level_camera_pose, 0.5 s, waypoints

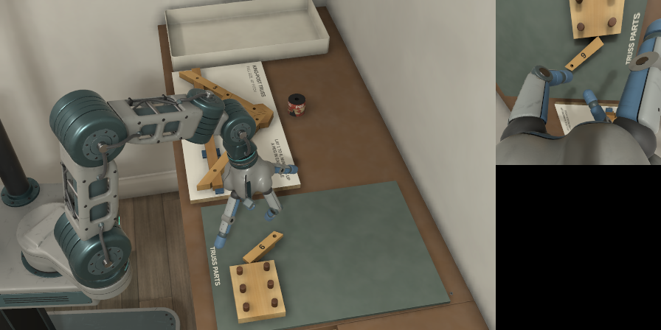R 8 998 798, 19 98 -2, -73 15 67, 34, tips 0 -27 158, 124 0 138, 0 26 157, -124 0 138. Base. Camera 1115, -1 73 68, 100 2 0
R502750449519598498427515567034t500500500i500500500m500500500r500500500 B500500500

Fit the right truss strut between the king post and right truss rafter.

R504761440495600493429501570034
